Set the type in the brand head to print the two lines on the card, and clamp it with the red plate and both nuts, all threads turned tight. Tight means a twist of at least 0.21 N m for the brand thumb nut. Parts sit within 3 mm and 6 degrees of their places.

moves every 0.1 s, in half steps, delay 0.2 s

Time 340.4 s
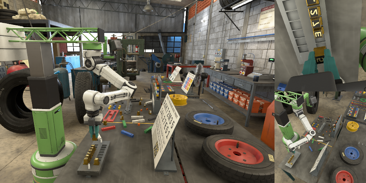C514 R439617460500600500400500504017e484563529

R503526501
R502512499
hold
hold
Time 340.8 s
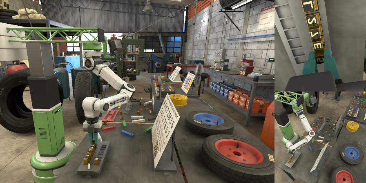C514 R439625459500600500400500504017e483566530

hold
R501500502
R501502502
R501508502
R500514500
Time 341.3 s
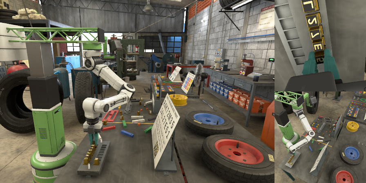C514 R439626459500600500400500504017e483566530

R500510500
hold
hold
hold
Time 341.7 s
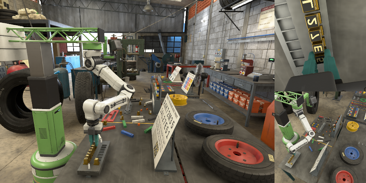C514 R440628460500600500400500504017e483567530

R500500500501500502510
R500500500501500502509
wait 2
R500498500
R500488500
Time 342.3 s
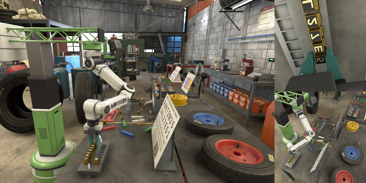C514 R440628460500600500400500505027e482567530

R499474503499502498506
R500460509e513478498
R500452522502502499500
R499460552504506500500
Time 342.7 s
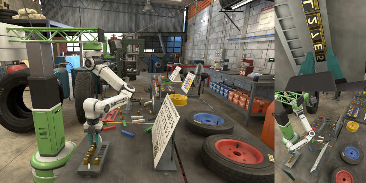C514 R439624460500600500400500505026e484564530

R497476584507508501500
R497492606507510501500e528508566
R498504617508512498500e528508575
R498510626508514498500e536486574
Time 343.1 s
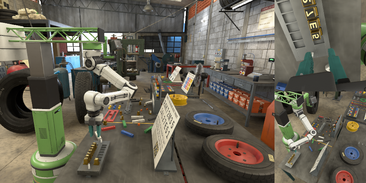C514 R439617473500600503400500509032e489564540

R497510633509514500500e537474575
R498510637511514499500e531480581
R498510635511514499500
R498510631510514497500
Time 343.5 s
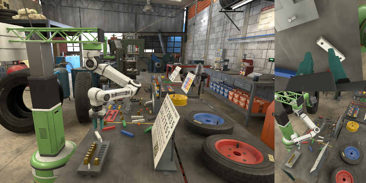C514 R439619500502600508402500519032e497561557

R498508626510514497500
R498508628510514497500e512478583
R498510628510514497500e512470583
R498514613508512498500
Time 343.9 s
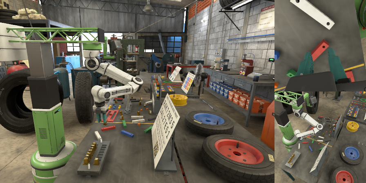C514 R438621528505599513404501529032e499558575

R497518589506508499500
R498520555504506500500
R501518529
R499510512
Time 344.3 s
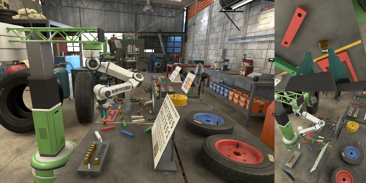C514 R438624550507598517407500537032e500554589

R499504503502500499500
hold
hold
hold
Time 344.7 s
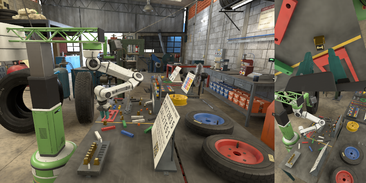C514 R438626552508598518407500538032e500554589

R498516501
R498532501500502500500
R498536501
R501530502500502500468
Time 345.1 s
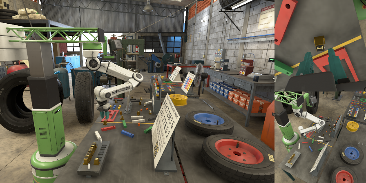C514 R438629552508598519407500538032e499556589

R500522500
R500512500
hold
R500500500
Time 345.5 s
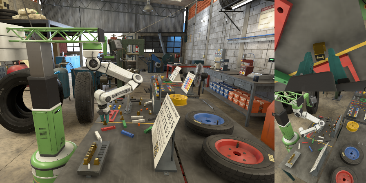C514 R438634552508598518408500539032e498557589

hold
hold
hold
hold
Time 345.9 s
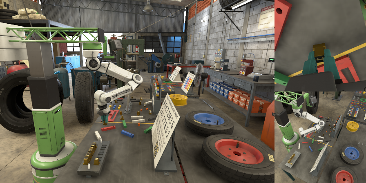C514 R438635552508598518408500539017e498557589

R500488500
R499472498
R500456491500498500500
R499446480
R501448453500494500500
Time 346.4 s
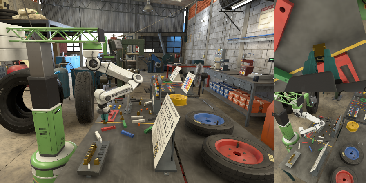C514 R438629551508598518408500538017e499556589

R501458421500490500500
R501472394500488500500e508498394
R502482378500486500500e505486375
R502484374500486500500e496494388
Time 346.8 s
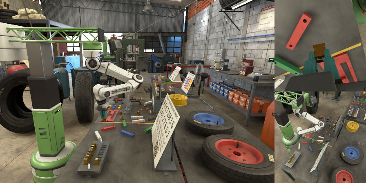C514 R438620536506598519405500532017e500556575

R501486377498484501500e485504407
R503486376497484499500
R503486371499486498500
R502486374500486500500
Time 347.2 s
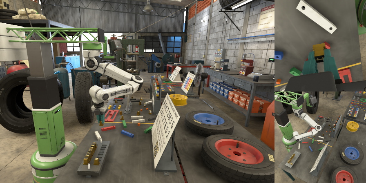C514 R439617509504598520402500521017e498556552

R502486378498486501500e472488416
R505488379497486499500e471482418
R505492379497486499500e465484419
R503508403497488499500
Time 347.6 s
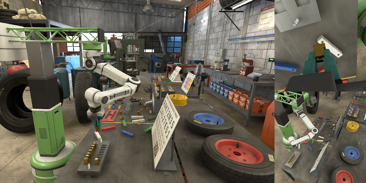C514 R439614482502598520401500511017e491554533

R504524431497492499500
R504540462499496498500
R505546487
R502540499
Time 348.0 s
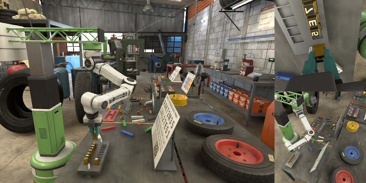C514 R439618466501598520400500505017e485554523

R503526501
R501514502
hold
hold
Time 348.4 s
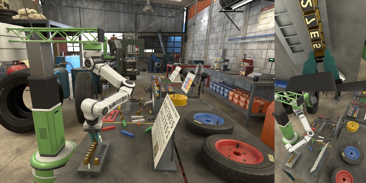C514 R440625466501598520400500505017e483558523

hold
R500500500
R502504499
R500510500
R500514500
hold
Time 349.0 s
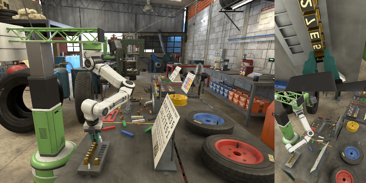C514 R440626466501598520400500505017e483558523

R500502500
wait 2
R500500500500500500510
R500500500500500500509
hold
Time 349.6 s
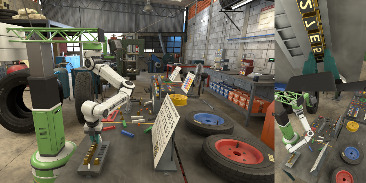C514 R440627466501598520400500505017e483559523

hold
hold
hold
R500496500
R500486500e506486499
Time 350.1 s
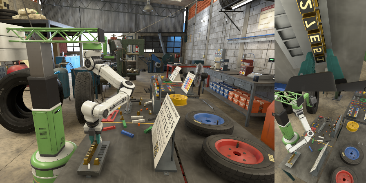C514 R440627466501598520400500505026e483559523

R499472503500500500506
R499456507
R496452520
R494462541498498501500
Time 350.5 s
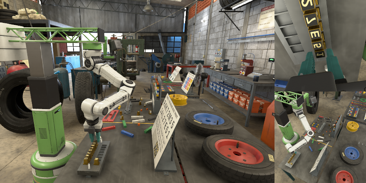C514 R440622467501598520400500505026e485556523

R489480568
R485498592498498501500e529514564
R483508602498498501500e528516571
R484512604498498501500e525520573
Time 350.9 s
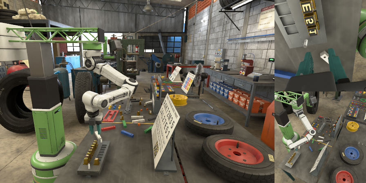C514 R438617480501598518400500504032e490556533

R483510602498498501500e519520571
R483510597e516516568
R486508580500498500500
R491506554
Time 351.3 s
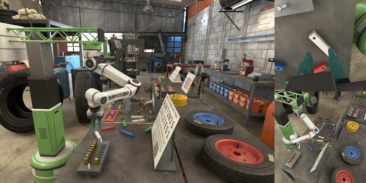C514 R434619502500599516400500502032e495560548

R494502529500500500500
hold
hold
hold
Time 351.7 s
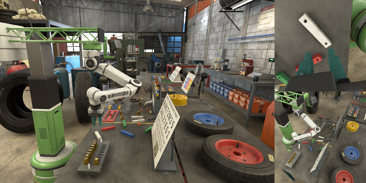C514 R433620510500599516400500502032e496561554

R500500500 B502502500
B508506500
B516512500
B523519500
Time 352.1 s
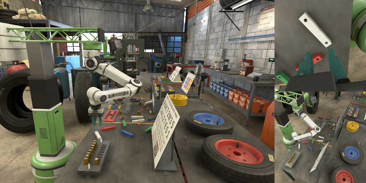C514 R434620511500599516400500502032e497561555

B528524500
B531526500
B533527500
B533527500
